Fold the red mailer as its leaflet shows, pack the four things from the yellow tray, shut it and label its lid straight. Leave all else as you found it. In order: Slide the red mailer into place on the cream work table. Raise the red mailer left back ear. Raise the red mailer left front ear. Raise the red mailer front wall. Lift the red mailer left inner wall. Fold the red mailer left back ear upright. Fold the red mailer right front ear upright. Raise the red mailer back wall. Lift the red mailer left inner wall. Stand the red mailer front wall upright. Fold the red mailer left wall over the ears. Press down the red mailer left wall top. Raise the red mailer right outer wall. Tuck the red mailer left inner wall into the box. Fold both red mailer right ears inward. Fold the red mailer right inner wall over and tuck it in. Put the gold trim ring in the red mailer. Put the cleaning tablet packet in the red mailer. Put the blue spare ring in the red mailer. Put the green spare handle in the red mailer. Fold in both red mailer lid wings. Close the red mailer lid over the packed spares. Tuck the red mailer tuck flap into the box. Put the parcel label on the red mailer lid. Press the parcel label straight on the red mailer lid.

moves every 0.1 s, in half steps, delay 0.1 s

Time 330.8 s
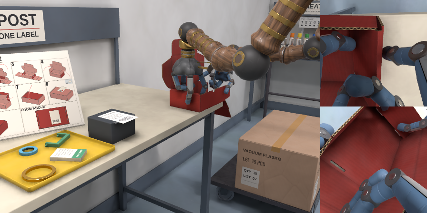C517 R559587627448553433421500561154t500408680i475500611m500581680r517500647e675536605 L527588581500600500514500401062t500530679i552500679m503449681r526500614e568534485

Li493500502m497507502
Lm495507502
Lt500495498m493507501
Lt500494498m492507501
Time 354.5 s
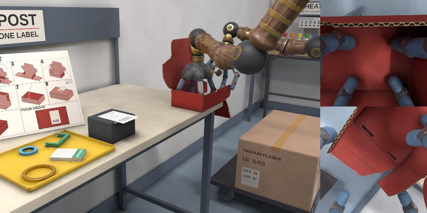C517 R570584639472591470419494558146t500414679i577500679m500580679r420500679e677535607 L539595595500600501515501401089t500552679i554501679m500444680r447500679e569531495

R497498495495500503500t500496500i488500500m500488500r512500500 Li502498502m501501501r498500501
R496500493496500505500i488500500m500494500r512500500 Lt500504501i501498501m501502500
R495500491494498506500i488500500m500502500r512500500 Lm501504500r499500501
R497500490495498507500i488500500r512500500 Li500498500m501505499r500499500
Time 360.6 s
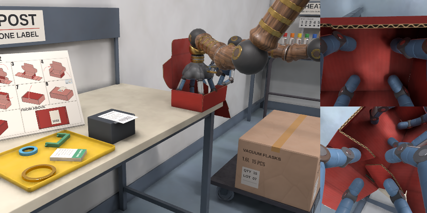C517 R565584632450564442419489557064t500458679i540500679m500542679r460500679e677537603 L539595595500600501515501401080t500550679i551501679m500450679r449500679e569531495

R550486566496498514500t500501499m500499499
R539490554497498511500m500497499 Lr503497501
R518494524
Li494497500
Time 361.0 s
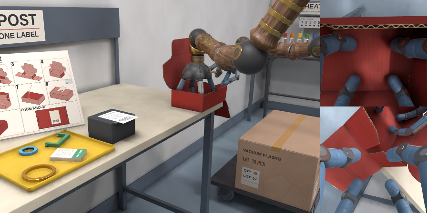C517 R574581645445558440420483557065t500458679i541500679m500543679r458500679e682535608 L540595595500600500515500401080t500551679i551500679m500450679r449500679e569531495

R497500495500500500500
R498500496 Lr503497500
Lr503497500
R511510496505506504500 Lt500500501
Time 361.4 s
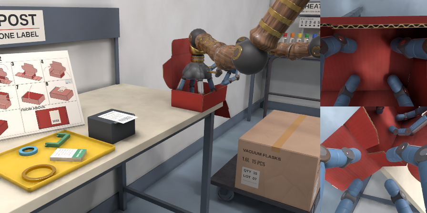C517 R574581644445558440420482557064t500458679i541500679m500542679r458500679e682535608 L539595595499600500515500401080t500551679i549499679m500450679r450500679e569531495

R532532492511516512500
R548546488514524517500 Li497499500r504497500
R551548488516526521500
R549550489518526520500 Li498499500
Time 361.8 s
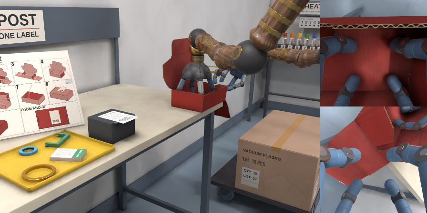C517 R581588644432556453430470565064t500458679i541500679m500542679r458500679e685542593 L539595595500600500515500401080t500550679i548499679m500450679r451499679e569531495

R549552489517528518500 Li498500500
R549552489517528518500 Lr502499500
R551550488517526518500 Lt500500499i499501500
R551552488517526518500 Lr501500500
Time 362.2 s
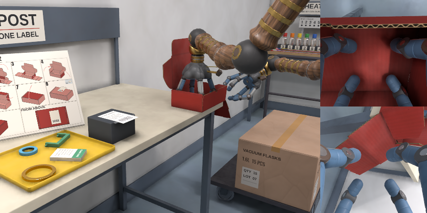C517 R591599642416549476450452572064t500458679i541500679m500542679r458500679e682548564 L539595595500600500515500401080t500550679i548499679m500450679r452498679e568531495

R549552489517526518500
R545554487517528518500 Li500501501r499500501
R537558484514528517500e460490442 Lt500500501r499500501
R523562479511530517500 Lr499501501
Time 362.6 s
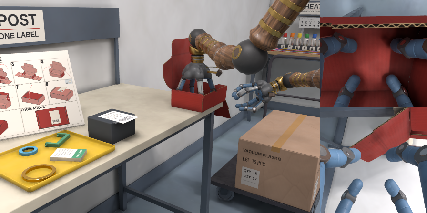C517 R601611641407538499474437573064t500458679i541500679m500542679r458500679e674547546 L539596595500600500515500401079t500550678i548500678m500451679r452499678e569531495

R501570472509532516500 Lr498501501
R486576466506534515500e485492465 Li501501501m501499501
R481578465503534514500
R478574469502532512500e493496490 Lr497502501
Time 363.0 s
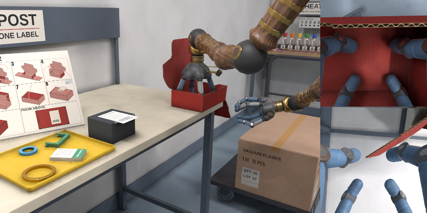C517 R601626636406525524500431572064t500458679i541500679m500542679r458500679e667545537 L539595595500600500515500401079t500550679i548499679m500451679r452499678e568531495

R472564479503528510500e501502506 Li502501501
R469546494501520506500e503504519 Li502502501r496502501
R467522511499512503500e506504524
R468504524e516506525 Li503502501r496503501
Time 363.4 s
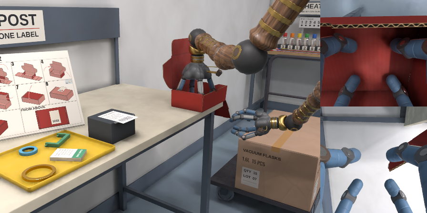C517 R595638634410517541518430569064t500458679i541500679m500542679r458500679e667545539 L539595595500600500515500401079t500550679i548499679m500451679r452499679e568531495

R467498527e519508526 Lr495503501
R473496522
hold
R498498501 Li504502501m501498500
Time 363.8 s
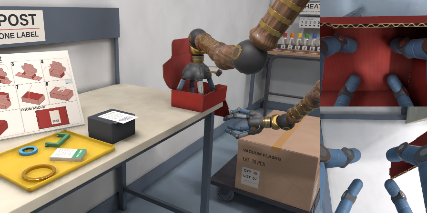C517 R589638639411518542519431570064t500458679i541500679m500542679r458500679e670546544 L539595595500600500515500401079t500550679i548499679m500451679r451500679e568531495

hold
Lm501498501r496501502
R505490509 Li504503502
R514476526500498500500
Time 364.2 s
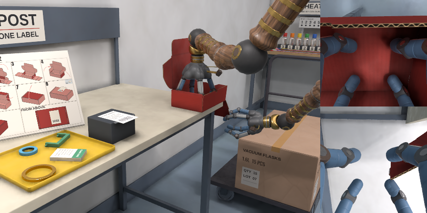C517 R589637639411518542519431570064t500458679i541500679m500542679r458500679e670546544 L539595595500600500515500401079t500550679i549499678m500451678r450501679e568531495

R521466539500492500500 Li505503502
R523462542500486500500
R522460540500482500500
R518456538500478500500
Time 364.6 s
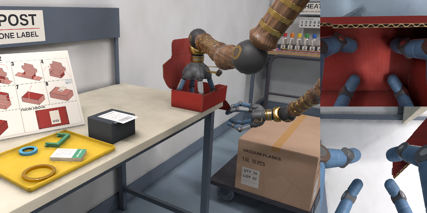C517 R593630647408518535513431571064t500458679i541500679m500542679r458500679e673547547 L539595595500600500515500401079t500550679i549499679m500451679r450501679e568531495

R515452535500474500500 Li506503502m501497501
R510450531500470500500
R508448527502468499500i501501500 Lr495500502
R503446523500466496500
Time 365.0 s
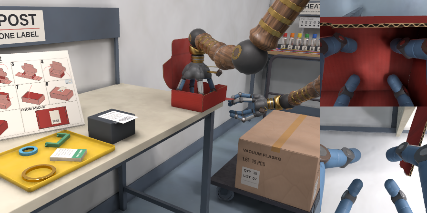C517 R596620654403518516499431572064t500458679i541499679m500542679r458500679e679548557 L539595595500600500515500401079t500550679i549500679m500451679r450501679e568531495

R500448521500464491500 Li507504502
R495452516501464490500
R492454514501464490500
R490456510500464488500
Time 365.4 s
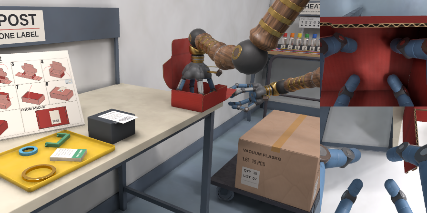C517 R596610657404525491476431568064t500458679i542500679m500542679r458500679e685547571 L539595595500600500515500401079t500550679i549500679m500451679r450501679e568531495

R488456507502466487500 Lr495499501
R486458503504466486500 Li507503501
R485458501506466485500e514476581
R482460501507466487500i500501499 Lm501496500
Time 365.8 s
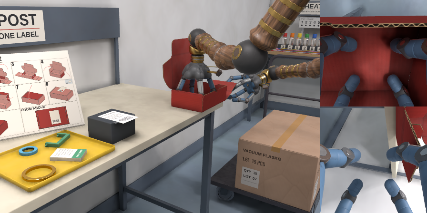C517 R593601658412535467452434558064t500458679i542500679m500542679r458500679e689544587 L539595595500600500515500401079t500550679i550501679m500450679r450500679e569531495

R483462498507466487500 Li506502502
R479462495507468487500i500501500
R477460496508468486500 Li504501502r495499502
R476462493511466487500 Lm500498501
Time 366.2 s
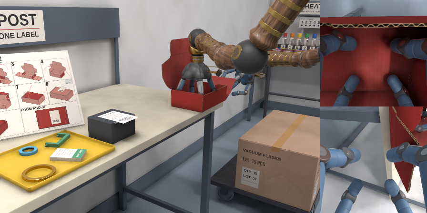C517 R590593658427545449433437540064t500458679i541500678m500542679r458500679e690538602 L539595595500600500515500401081t500549679i551501679m501449678r450500678e568531495

R480470493509474491500 Lm500499501
hold
Li503500502
R501498497500500500500 Lm499500501
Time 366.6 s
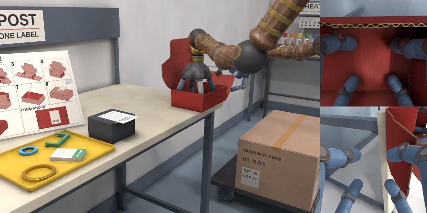C517 R587589657438552441425440526064t500458679i541501679m500542679r458500679e687533612 L539595595500600500515500401081t500549679i551501679m501449679r450500679e569531495

hold
R494492497504494498500 Li503500502
R484480491506482494500i501500501 Lt500501500i502499502m499501501
R474472485509474491500
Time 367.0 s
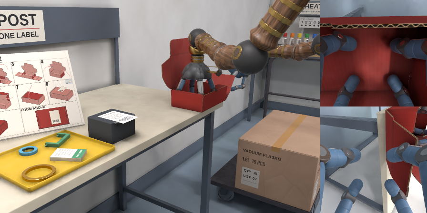C517 R586588656441554440423440522064t500458679i541501679m500542679r458500679e687532613 L539595595500600501515501401081t500549679i551501679m500449679r450500679e569531495

R470470482512474489500 Lr495498502
R470472473513482491500
R469474464512492493500 Li502498501m499501500
R468474458508498493500e498506492
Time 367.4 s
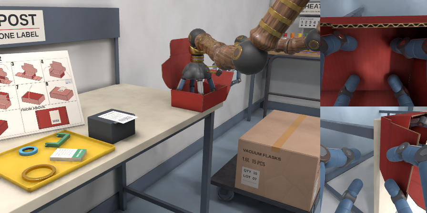C517 R580582652455563436417445505064t500458679i542500679m500542679r458500679e682528620 L539595595500600501515501401081t500550679i551502679m500449680r450501679e569531494

R471474459506500494500i500500499 Li501497501r495497502
R472474461505500497500
R471476459504500498500 Li501497501
R472478456504500498500 Lm499502499
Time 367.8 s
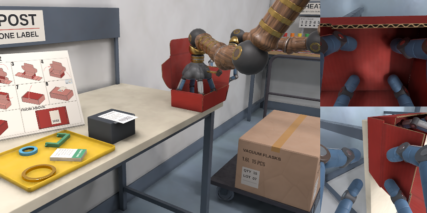C517 R574577643458568440415448502063t500458679i542500679m500542679r458500679e682530617 L539595595500600501514501401081t500550679i551501679m500449679r450501679e569532494

R471484454504500498500 Li501496501r496496501
R472486456507500496500
R475486463513500491500 Li500496501m501500500
R478490469518500488500 Lr496497502
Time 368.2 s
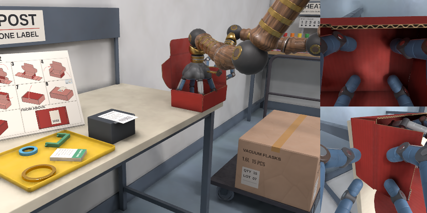C517 R568573635460572443413451499063t500458679i542500678m500541679r458500679e680532613 L540595595500600500515500401079t500549679i551501679m499451679r450500679e569531495

R478496469520498487500
R480502468524498485500i500500501e487492509
R482508471524500482500m502502501
R484514475526500481500i501500501 Li500496501m500499500
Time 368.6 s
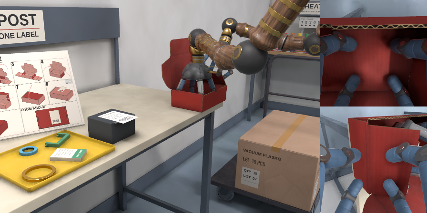C517 R564573629469584456408462492062t500458679i541500678m499540678r458500679e678532613 L540595595500600500515500401079t500549679i551501679m500451679r450500679e569531495

R486520478530500479500i502501501m502503501
R489522481531500478500m502503501 Lt500502500i499496501r497497502
R492524486531500478500 Lt500502501
R494528489530500479500i502500501
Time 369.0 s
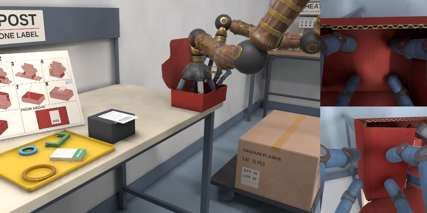C517 R562578626483595475403479486064t500458679i541500679m501542679r458500679e673530615 L540595595500600500515500401079t500549679i551500679m500450679r450500679e569531495

R495530491528500480500
R497532495524500482500i502500501m499500500
R499536498522500486500m499499500
R500540500516500491500i502499501e487496505 Lt500503500r497498502
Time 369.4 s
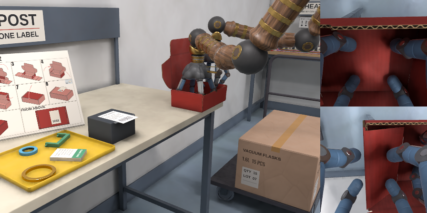C517 R561584625496600494402495483065t500458679i542501679m501543679r458500679e667528617 L540595595500600500515500401079t500549679i551500679m500450679r450499679e569531495

R503538501511498494500 Li498496501
R506532506
R505528504502500499500
R504520503i499498499m499498499 Lr498498502
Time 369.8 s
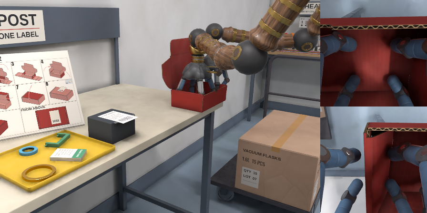C517 R562592626500600500402500482064t500458679i544501680m501543679r458500679e665528617 L540595595500600500515500401080t500550679i550500679m500450679r450500679e569531495

hold
Ri498499499
R499500498m499499500
hold
R500502500t500504500i499500500m499500500r505500500 Li498495501
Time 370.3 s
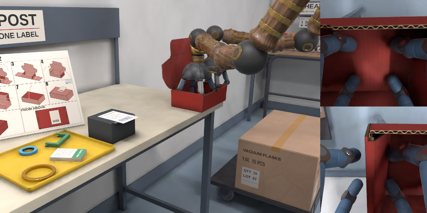C517 R562593626500600500402500482063t500458679i543500679m500542679r458500679e666528616 L540595595500600500515500401081t500550679i550500679m500450679r450500679e569531495

Rm500501500
R503504501t500504500r505500500 Li497495501
Rt500504500i499500500r506500500 Lr499498502
R501500502t500504500i500499500r505500500 Lt500501501
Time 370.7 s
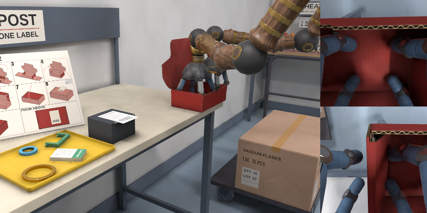C517 R563594627500600500402500482060t500463679i543500679m500542679r463500679e666529616 L540595595500600500514500401081t500550679i550500679m500450679r449500679e569531495

R501500502t500504500r506500500 Lt500501500
Rt500504500r506500500 Lr499498501
Rt500504500i499500500r506500500
Rt500504500r506500500 Lt500501500
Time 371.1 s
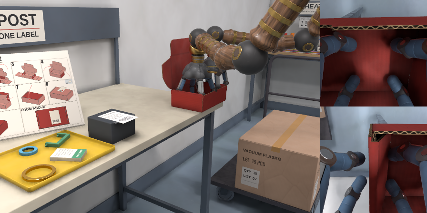C517 R563594627500600500402500482055t500468679i543501679m501543679r470500679e666529616 L540595595500600500515500401080t500550679i550500679m500450679r450500679e569531495

Rt500504500r506500499 Lt500500501i497495500
Rt500504500r506500499 Lt500500501
Rt500504500i499499500r506500500 Lt500499500r500499501
Rt500504500
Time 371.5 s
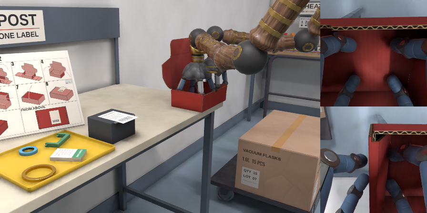C517 R563594627500600500402500482050t500473679i543501679m501543679r477500679e666529616 L540595595500600500515500401080t500550679i550499679m500450679r450499679e569531495

Rt500504500r505500500 Lt500500499
Rt500504500r506500499
Rt500504500r501500499 Li499499501
Rt500504500
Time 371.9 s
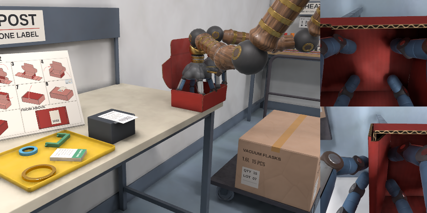C517 R563594627500600500402500482045t500478679i544501679m501543679r481500680e666529616 L539595595500600500515500401080t500550678i548497678m500450679r450500679e569531495

Rt500504500 Li500500501
Rt500504500
Rt500507496i486499495m499488496r513500494 Li501501501
Rt500516490i472499488m499474489r526500484 Lt500501501
Rt500519487i467499485m499469486r529501481 Li502502501
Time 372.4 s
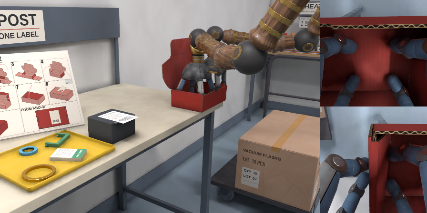C517 R563594627500600500402500482040t500482679i543501679m501542678r481500678e666529616 L539595595500600500515500401080t500550678i548498678m500450679r450500679e569531495

Rt500516490i475497489m498476489r523503485
Rt500517489i483495492m496483492r523504484 Li502502501
Rt500516489r525502482 Li502503502r499498501
Rt500518487i490496494m496490495r528500478
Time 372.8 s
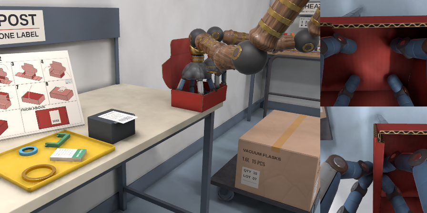C517 R563595628500600500401500483013t500489674i522501671m501522670r489500674e666529616 L539595595500600500515500401080t500550679i548498678m500450678r450501679e569531495

Ri490495495m496491496 Li503503502m500500501
R497500495t500515489i488495494m495489495r530500477
R498504496r530500476
R500506496m494490494 Lt500499500i505502501
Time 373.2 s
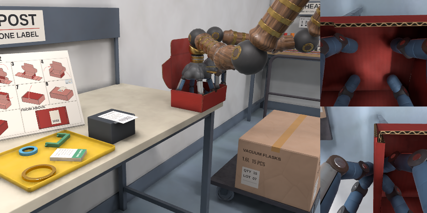C517 R563595628500600500402500483012t500490674i522501671m502521671r490500674e666529616 L539595595500600500515500401079t500550679i548500679m500451679r451500679e569531495

R500510496m493490494r528500477 Lt500500501m500499500r498499501
R498514496m492490495r528499478 Lt500500501i505501501
R498516496i489494494r527499479 Lt500500501i506501502r497499501
R500520496m491491495 Lt500501500
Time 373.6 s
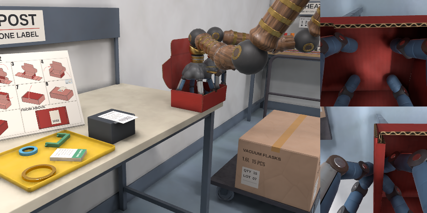C517 R563595628500600500402500483012t500490673i522502671m502521670r490500673e666529616 L539595595500600500515500401079t500549679i548500679m500450679r451499679e568531495

R500522496i484499491m498486492r526500481 Lt500501500r497500501
hold
Li506501502
Lr496500501
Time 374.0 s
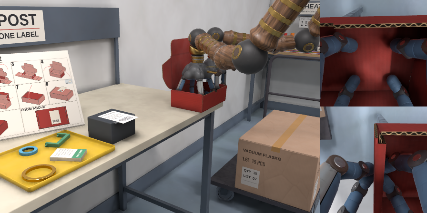C517 R563596628500600500402500483011t500490673i521503671m503521670r491500673e666529615 L539595595500600500515500401079t500550679i549501679m500450679r451499679e568531495

Li507501502m501499501
Ri486496492 Li507500502
hold
R500520496 Li508500502r496500501
R500522496
R500524496 Lr495501502
R500526496
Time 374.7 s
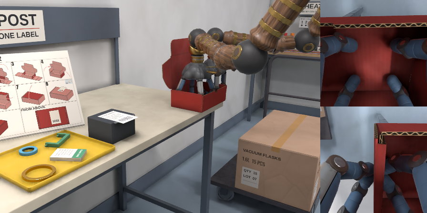C517 R563596628500600500401500483010t500490673i520504670m504520669r491500673e666529615 L539595595500600500515500401079t500550679i549501679m500451679r451499678e568531495

R502526495 Li508500502
Lm501498501
Li507499502
hold
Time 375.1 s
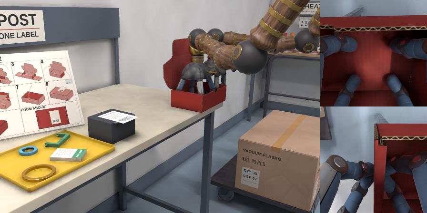C517 R563597628500600500401500483009t500490673i519505669m505519668r491500673e666529615 L539595595500600501515501401079t500550679i550501679m500451679r451500679e568531495

Lr494501502
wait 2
R500514496 L504476495r494502502
R500508496 L505434493500498500500
R501502497 L503404494i499500500r500500499
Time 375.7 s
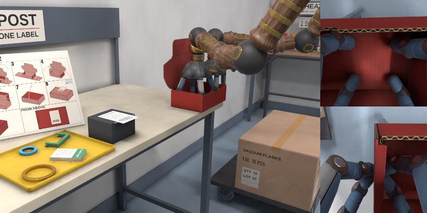C517 R563597628500600500402500483009t500490673i519505669m505518668r491500673e666529615 L540592594500600500515500401081t500550679i555500680m501449680r446501680e569532495

R501498497 L504398491500496500500i495500499m500501500r504499499
L499400482i494500499m499501500r504499499
Rr525500481 L494410472501498497500i496500499m499501499
R497500495t500512492i491495495m495492496r522500484 L486436458504500495500
